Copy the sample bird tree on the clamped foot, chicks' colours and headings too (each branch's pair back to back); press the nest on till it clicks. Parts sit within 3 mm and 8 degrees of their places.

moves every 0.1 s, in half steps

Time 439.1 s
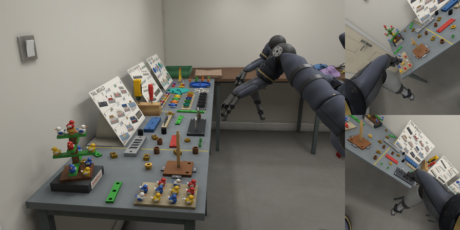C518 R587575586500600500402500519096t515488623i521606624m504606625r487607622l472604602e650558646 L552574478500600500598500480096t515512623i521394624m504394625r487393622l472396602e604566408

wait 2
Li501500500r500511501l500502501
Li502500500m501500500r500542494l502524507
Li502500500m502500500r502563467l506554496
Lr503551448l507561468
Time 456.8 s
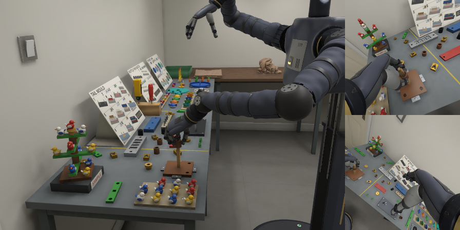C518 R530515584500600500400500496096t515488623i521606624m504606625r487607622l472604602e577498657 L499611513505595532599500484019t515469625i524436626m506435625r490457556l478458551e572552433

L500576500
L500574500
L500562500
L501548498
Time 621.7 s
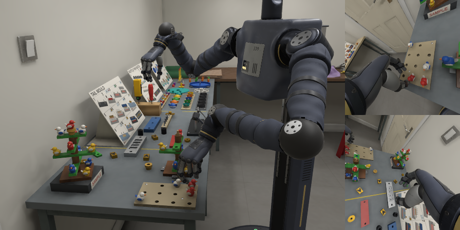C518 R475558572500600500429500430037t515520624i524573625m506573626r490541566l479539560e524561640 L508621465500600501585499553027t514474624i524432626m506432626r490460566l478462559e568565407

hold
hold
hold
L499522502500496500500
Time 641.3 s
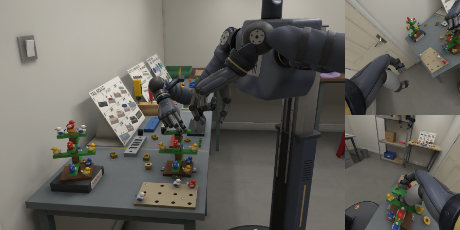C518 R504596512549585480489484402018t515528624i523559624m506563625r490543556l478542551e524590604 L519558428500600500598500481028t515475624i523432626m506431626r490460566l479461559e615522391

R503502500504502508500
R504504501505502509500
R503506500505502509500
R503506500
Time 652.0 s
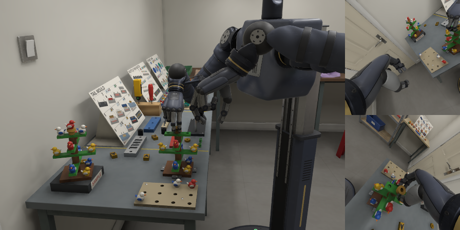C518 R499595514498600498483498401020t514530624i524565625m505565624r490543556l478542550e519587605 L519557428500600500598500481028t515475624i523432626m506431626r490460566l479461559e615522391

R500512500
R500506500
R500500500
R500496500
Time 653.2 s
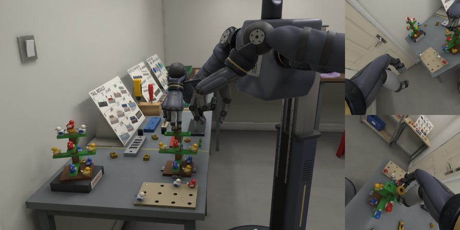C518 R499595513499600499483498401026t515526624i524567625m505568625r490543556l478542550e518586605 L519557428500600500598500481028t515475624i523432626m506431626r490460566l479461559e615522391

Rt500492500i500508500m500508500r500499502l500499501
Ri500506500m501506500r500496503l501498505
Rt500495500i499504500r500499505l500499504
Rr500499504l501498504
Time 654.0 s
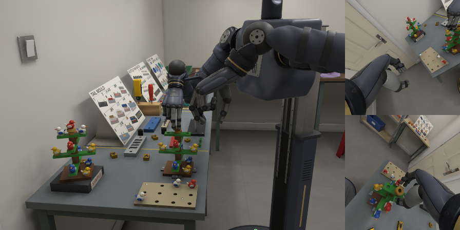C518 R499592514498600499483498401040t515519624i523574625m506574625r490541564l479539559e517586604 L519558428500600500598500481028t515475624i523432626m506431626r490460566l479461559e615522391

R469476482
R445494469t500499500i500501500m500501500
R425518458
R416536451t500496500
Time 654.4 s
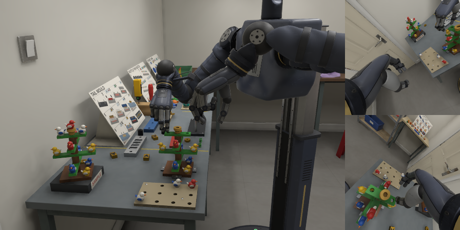C518 R486592506499600499483499401039t515520624i523574625m506574625r490540566l479539560e511584596 L519558428500600500598500481028t515475624i523432626m506431626r490460566l479461559e615522391

R417544446500500500500
R426546438
R437546429500500500500
R450548419
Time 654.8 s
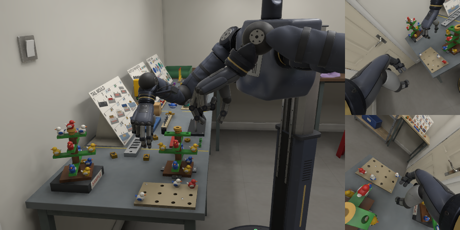C518 R471602492500600500484500401040t515519624i523574625m506574625r490540566l479539560e507582584 L519557428500600500598500481028t515475624i523432626m506431626r490460566l479461559e615522391

R462548411
R477548405t500506500i500495500m500495500
R488546402
R494546404t500506500i500495500m500495500
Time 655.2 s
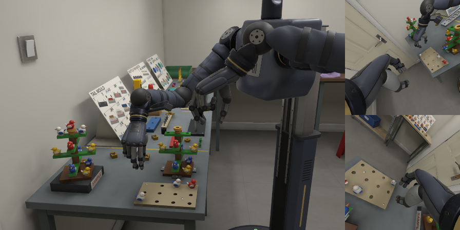C518 R466612472500600500484500401031t515524624i523570625m506570625r490540566l479539560e506580566 L519558428500600500598500481028t515475624i523432626m506431626r490460566l479461559e615522391

R498550412502500501500i500499500m500499500e503478422
R500548432t501513497i499494499m500494498r500501498l500500498e495472444
R499542460t500504499i500498499m500498499r500500499l501500500e492478472
R497530485t501511497i500493499m500494499r500500498l500501498e494490492
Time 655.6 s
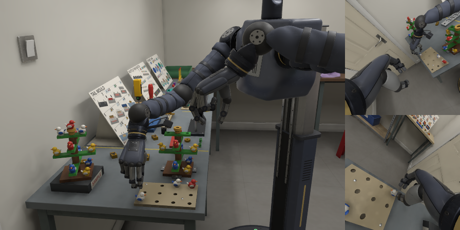C518 R466622460500600501484501401018t515532623i523566624m506566624r490540565l479539559e505574553 L519558428500600500598500481028t515475624i523432626m506431626r490460566l479461559e615522391

R500516497t500493502i501502501m500502502r500500501l500500501e497498500
Rm500502501l500500501
Rt499492502
Ri500501500
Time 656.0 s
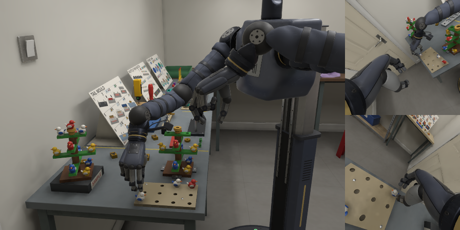C518 R466623460500600501484501401025t515527625i524567626m506567625r490540566l479539560e505574553 L519557428500600500598500481028t515475624i523432626m506431626r490460566l479461559e615522391

R500512500
R500532500498498499500e498498499
R501544498e496492499
R497542500e494490498
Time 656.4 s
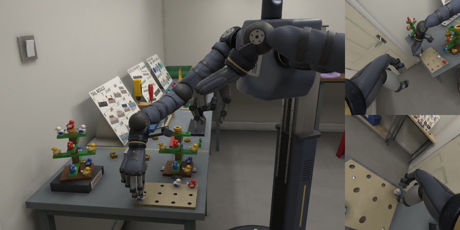C518 R466629459501600500484500401026t515526625i524567625m506567625r490540566l479539560e504573553 L519557428500600500598500481028t515475624i523432626m506431626r490460566l479461559e615522391

R500532500e495494496
R500522500e497496497
R500514500e498496499
hold
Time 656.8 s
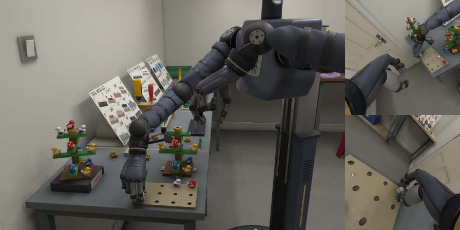C518 R466634459500600500484500401026t515526625i524567625m506567625r490540566l479539560e504572552 L519558428500600500598500481028t515475624i523432626m506431626r490460566l479461559e615522391

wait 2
Rt500506500i500495500m500496500
hold
Rt500506500i500495500m500496500
Rt500500499i500495500m500495500
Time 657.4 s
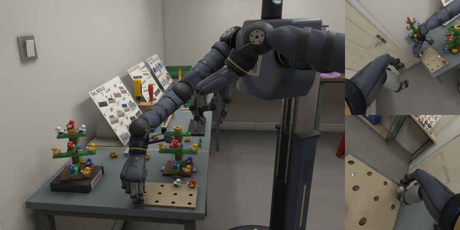C518 R466634459500600500484500401018t515530625i524563625m506564625r490540566l479539560e504572552 L519558428500600500598500481028t515475624i523432626m506431626r490460566l479461559e615522391

Ri500495500
Rt500503499i500499500m501500500
Rt501509498i499499499m500500499l500500499
Rt501514497i499498498m500498498r500500497l500500497
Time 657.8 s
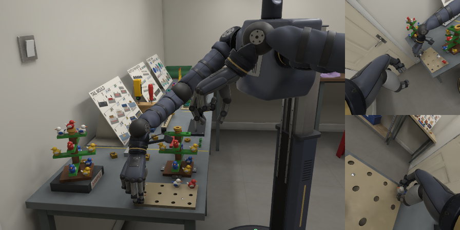C518 R466634459500600500484500401016t515531624i524561626m506562625r490540566l479539559e504572552 L519558428500600500598500481028t515475624i523432626m506431626r490460566l479461559e615522391

Rt501514497i499495498m500495498l501500497
Rt501512497i499494498r500500497
Rr500500497l501501498
Rl501501498
Rr500500497l500500498
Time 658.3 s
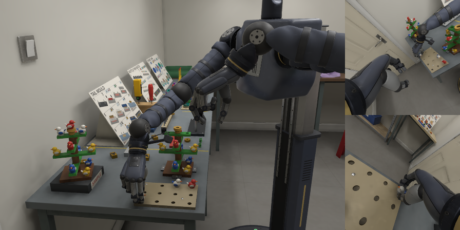C518 R466634459500600500484500401014t515532624i524561625m507562625r490540561l479540555e504572552 L519558428500600500598500481028t515475624i523432626m506431626r490460566l479461559e615522391

Rr500500497l500500498
hold
R501492498r500501497l500501498
R501482498
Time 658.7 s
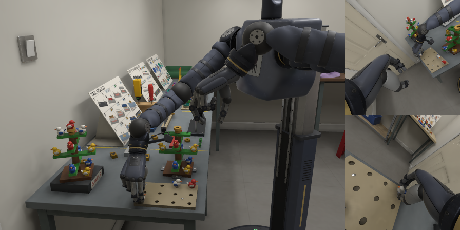C518 R466633459501600500484500401014t515532624i524561625m507562625r490541558l479540553e504572553 L519558428500600500598500481028t515475624i523432626m506431626r490460566l479461559e615522391

R506468502
R516458508r499501499l500501499
R537454518
R561450527499500502500
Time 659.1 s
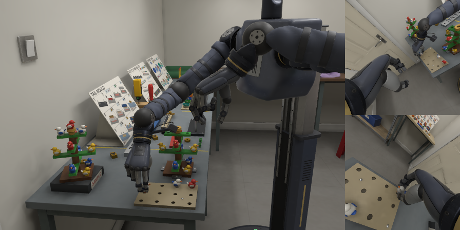C518 R472624462500600500484500401014t515532624i524561625m507563625r490542557l478541552e502572558 L519558428500600500598500481028t515475624i523432626m506431626r490460566l479461559e615522391

R577450536t502511497m499494498r500501499
R582450539
R582452542
R578452547498500499500
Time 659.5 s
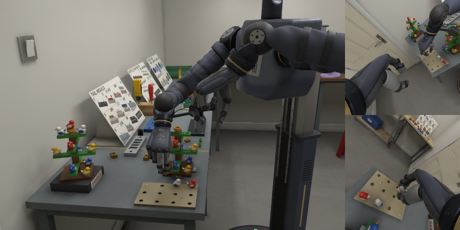C518 R489613470499600499484498401014t516532624i524561625m506562625r490542556l478542551e502576572 L519558428500600500598500481028t515475624i523432626m506431626r490460566l479461559e615522391

R570450556
R561448564
R551448574500500500500e496492564
R541450579
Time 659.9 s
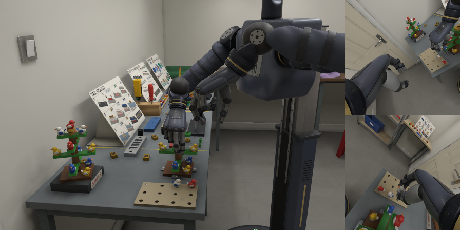C518 R501602485498600497484497401014t516532624i524561625m506562625r490542556l478542551e502577585 L519558428500600500598500481028t515475624i523432626m506431626r490460566l479461559e615522391

R530452585498500499500
R524454590
R521458590
R516466587
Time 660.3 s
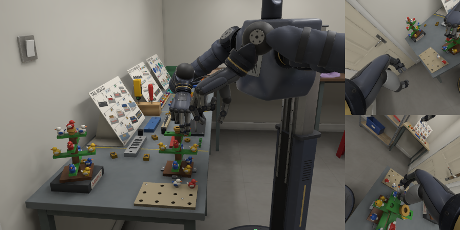C518 R506592503498600496484495401014t516532624i524561625m506562625r490542556l478542551e503573602 L519558428500600500598500481028t515475624i523432626m506431626r490460566l479461559e615522391

R512482570500500500500
R507504545t500511497m500495498
R503514521
R499510507
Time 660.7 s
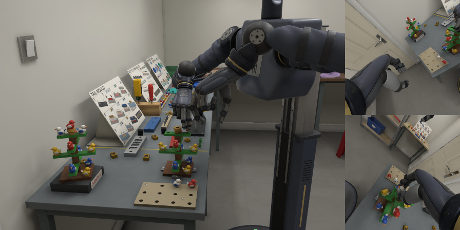C518 R508593512498600495483495401014t515532624i524561625m506562625r490542556l478542551e506571613 L519557428500600500598500481028t515475624i523432626m506431626r490460566l479461559e615522391

hold
hold
R500500500
R503502503
R503506505
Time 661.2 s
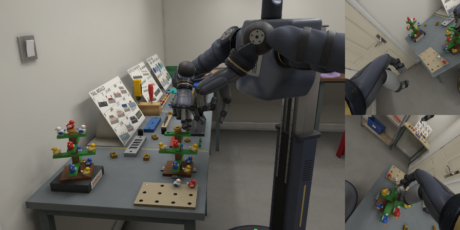C518 R508593512498600496484495401014t515532624i524561625m506562625r490542556l478542551e507571614 L519558428500600500598500481028t515475624i523432626m506431626r490460566l479461559e615522391

R503508505
R502506501
R498504499
R497504497
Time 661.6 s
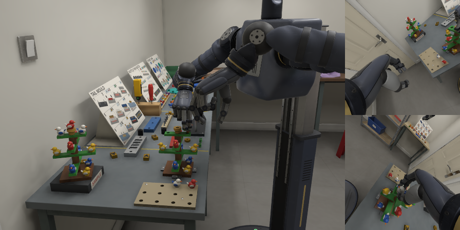C518 R508594513498600496484495401014t515532624i524561625m506562625r490542556l478542551e507571615 L519558428500600500598500481028t515475624i523432626m506431626r490460566l479461559e615522391

R498506499
R500506500
hold
hold
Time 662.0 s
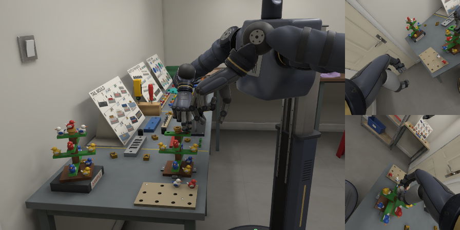C518 R508595512498600496484495401014t515532624i524561625m506562625r490542556l478542551e508571615 L519558428500600500598500481028t515475624i523432626m506431626r490460566l479461559e615522391

hold
R500504500
R500506500t500508498i499496499m500496498
Rt500503499i500499499m500499499
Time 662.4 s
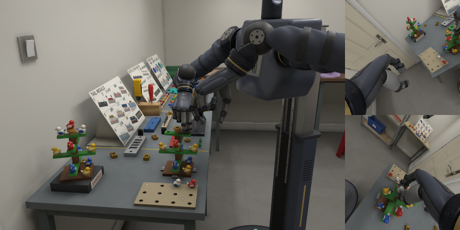C518 R508596512498600496484496401014t515532624i524561625m506562625r490542556l478542551e508572615 L519558428500600500598500481028t515475624i523432626m506431626r490460566l479461559e615522391

Rt500499500i500501500m500501500
Rt500498500i500502500m500502500
Rt500497500i500503500m500503500
Rt500496500i500504500m500504500
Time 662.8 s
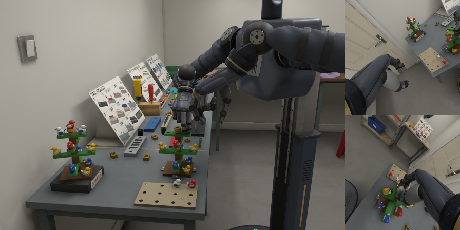C518 R508596512498600496484496401019t515530625i524564625m506564625r490542556l478542551e508572615 L519558428500600500598500481028t515475624i523432626m506431626r490460566l479461559e615522391

Rm500503500r500499501l500499501
Rr500497503l500499504
R500498500r500498506l500499503 L499502502i500501499m500501499
R500484500l501498504 L493514515500494500500
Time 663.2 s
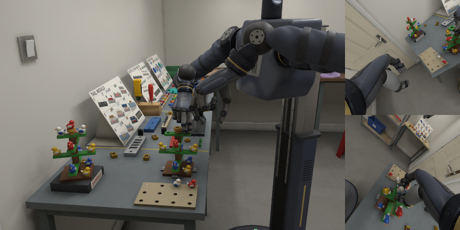C518 R508596512498600496484496401025t515527625i524567625m506567625r490540559l478540554e508572615 L519558428500600500598500481028t515475624i523432626m506432626r490460566l479461559e615522391

R499468502r500500503l501498503 L487530531500486500500m500501500
R491456514500504500500r500500502l501499503 L479546547500476500500
R484452528500510500500r500500502 L473558561498468499500
R472450552501516498500r500500502l500500502 L471562567497464500500
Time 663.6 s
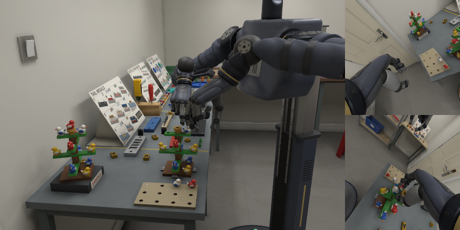C518 R506588515498600496480495402025t515527625i524567625m506567625r490540563l479539558e506568616 L515567437501600500600499497027t515475624i523433625m506432625r490460566l479461559e604524389

R461452572501522498500r500500502 L472560565499464502500
R455454582501524498500r500500502 L474560562500462500500e387530510
R456458583503524500500 L476558560500462500500e381532521
R455458582504526498500 L474554559499462502500
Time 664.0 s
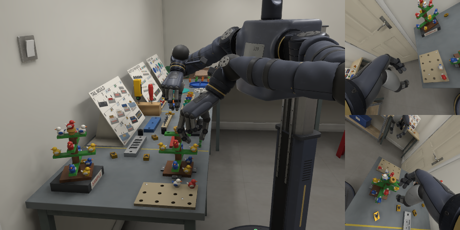C518 R497578532498600497464497407025t515527625i524567625m506567625r490540566l478539559e510557631 L509580451501600500597499525027t515475624i523433625m506433625r490460566l479461559e581531391

R454458584503528497500 L475556558499462502500
R454460584501528498500 L474558556499462502500
R455460585501526498500 L474558556500462500500
R455458585501526498500 L477560556500464500500
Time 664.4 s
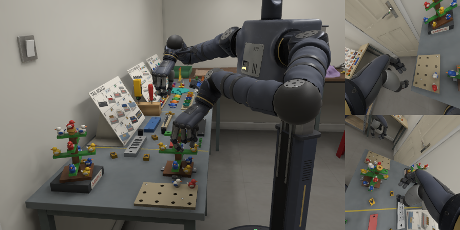C518 R489570547499600499448498415025t515527625i524567625m506567625r490540566l478539559e519542646 L504591461500600500588500548027t515475624i523433625m506433625r490460566l479461559e558542401

R455458582501526498500 L478562555500464500500
R456460578501522498500 L476568553500462500500e434558575
R461464572501518498500 L478574552500462500500e446556577
R468474557501514498500 L483580543499466502500
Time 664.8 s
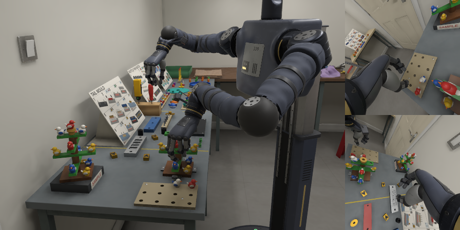C518 R478560567500600499432500426025t515527625i524567625m506567625r490540566l478539559e531528654 L498607475501600500569499573027t515475624i523433625m506433625r490460566l479461559e544555417

R479482537501510498500 L487582531499470502500
R490490518 L493570515500478500500
R496496505502502501500 L497548503500488500500
L500524500
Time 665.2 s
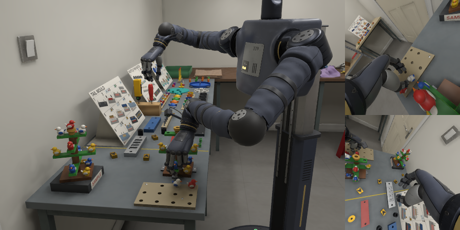C518 R475558572501600500429500429025t515527625i524567625m506567625r490540566l478539559e533524656 L496621479500600500556500583027t515475624i523433625m506433625r490460566l479461559e542565426

hold
L500500500
R502500501
hold
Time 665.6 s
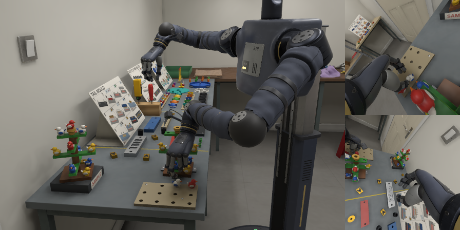C518 R475558572500600500429500430025t515527625i524567625m506567625r490540566l478539559e534524656 L496623479500600500556500583027t515475624i523433625m506433625r490460566l479461559e542565427

L500502500
L499522502e499502504
L497540503e501510508
L499544502e504514508
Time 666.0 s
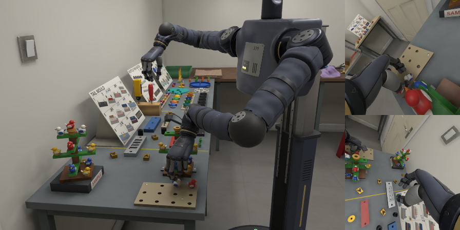C518 R475558572500600500429500430025t515527625i524567625m506567625r490540566l478539559e534524656 L496627479500600500556500583027t515475624i523433625m506433625r490460566l479461559e542566428

L500538503
L500528500
L500518500
L500508500
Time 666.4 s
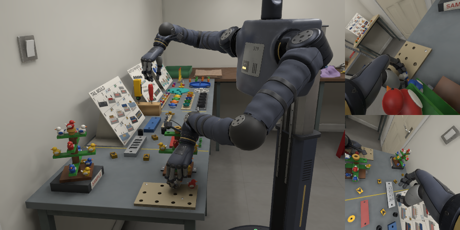C518 R475558572500600500429500430025t515527625i524567625m506567625r490540566l478539559e534524656 L496633479500600500556500583027t515475624i523433625m506433625r490460566l479461559e543569429

hold
hold
Lt500495500i500503501m500505500
L501500498
Li500504500m500506500
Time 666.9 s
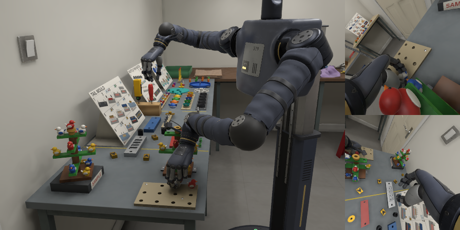C518 R475558572500600500429500430025t515527625i524567625m506567625r490540566l478539559e534524656 L496634479500600500556500583021t515471624i523435626m506436626r490460566l479461559e543569429

Lt500496500i500506500m500506500
Lt500501500i500506500m500501500
Li500506500
Lt501496499i500502499m500503499
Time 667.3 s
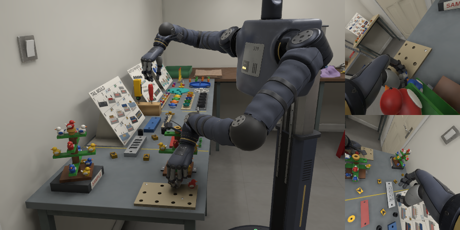C518 R475558572500600500429500430025t515527625i524567625m506567625r490540566l478539559e534524656 L496634479500600500556500583018t515472625i524439626m507438626r490460566l479461559e543569429

Lt501490498i499502498m500506498r500500498l500500499
Lt501489497i499502498r500500497l500500497
Lt501490498i499503499
Lr500500497
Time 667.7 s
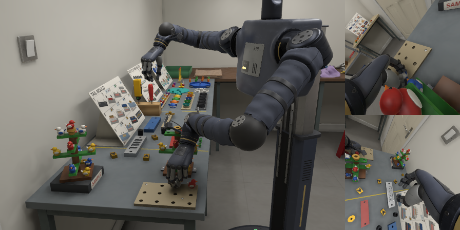C518 R475558572500600500429500430025t515527625i524567625m506567625r490540566l478539559e534524656 L496634479500600500556500583016t515470624i523439625m507439626r491460563l479460557e543569429

Li500504499r500500497l501500498
Lm499506498l501499498
Lr500500497l500499498
Li499504499l500500498
